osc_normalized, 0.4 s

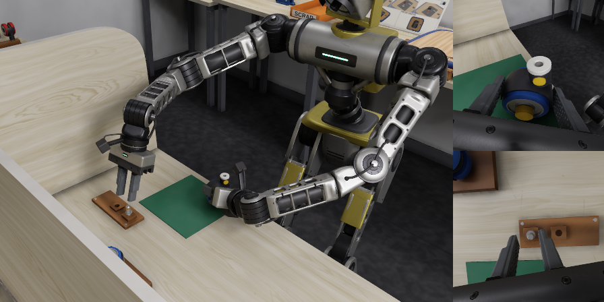R 629 -281 88, 31 0 -95, 0 -100 0, 30. L 430 -142 40, -42 -82 -38, -76 55 -34, 68. Camera 1272 494 835, -68 -50 -53, -60 80 2

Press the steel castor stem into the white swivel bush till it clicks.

[0.003, -0.004, -0.129, 0.000, 0.000, 0.000, 0.46, 0.000, 0.000, 0.000, 0.000, 0.000, 0.000, -0.02]
